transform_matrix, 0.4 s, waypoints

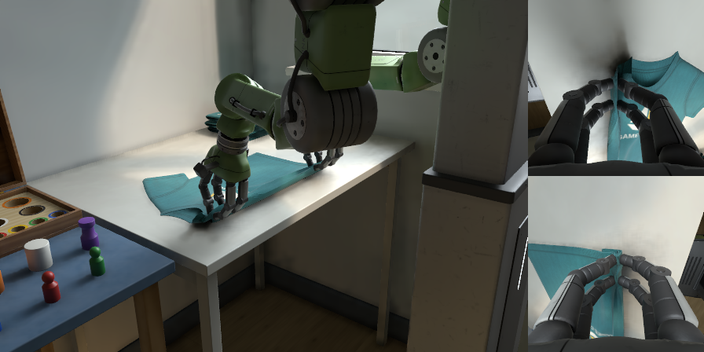R 377 -276 32, 29 1 -96, -96 0 -29, 1, tips 18 -4 147, 18 12 147, -18 9 147, -18 -8 148. L 380 86 32, 29 0 -96, 96 0 29, 1, tips 19 7 146, 18 -10 147, -18 -9 147, -18 7 147. Base. Camera -290 725 455, 61 -71 -36, -77 -64 -3
right matrix: 0.001 -0.957 0.291 0.377 -1.000 0.002 0.008 -0.276 -0.008 -0.291 -0.957 0.032; gripper: 0.001; thumb: 0.018 -0.004 0.147; index: 0.018 0.012 0.147; middle: -0.018 0.009 0.147; ring: -0.018 -0.008 0.148
left matrix: 0.002 0.956 0.294 0.380 1.000 -0.002 -0.001 0.086 0.000 0.294 -0.956 0.032; gripper: 0.001; thumb: 0.019 0.007 0.146; index: 0.018 -0.010 0.147; middle: -0.018 -0.009 0.147; ring: -0.018 0.007 0.147
base: 0.000 0.000 0.000

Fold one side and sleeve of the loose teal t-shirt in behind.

right matrix: 0.001 -0.952 0.306 0.362 -1.000 0.000 0.004 -0.277 -0.004 -0.306 -0.952 0.027; gripper: 0.000; thumb: 0.018 0.031 0.122; index: 0.018 -0.035 0.110; middle: -0.018 -0.039 0.108; ring: -0.018 0.040 0.107
left matrix: 0.002 0.950 0.312 0.365 1.000 0.000 -0.004 0.086 -0.003 0.312 -0.950 0.028; gripper: 0.000; thumb: 0.018 -0.027 0.123; index: 0.018 0.037 0.109; middle: -0.018 0.038 0.109; ring: -0.018 -0.039 0.108
base: 0.000 0.001 0.000
